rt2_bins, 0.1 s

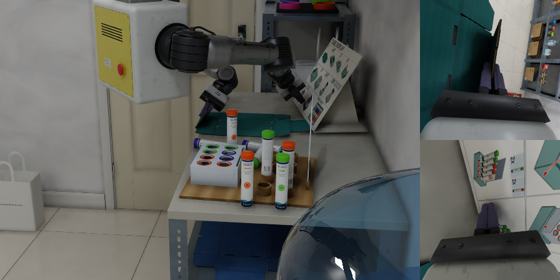R 714 83 910, 68 0 -73, 67 -39 63, 0. L 321 162 892, -74 -21 -64, -64 52 56, 3. Base. Camera -741 -1607 1528, 49 80 -34, 85 -52 0

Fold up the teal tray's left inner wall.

0 128 128 128 128 128 128 241 127 129 128 128 128 128 255 128 128 128
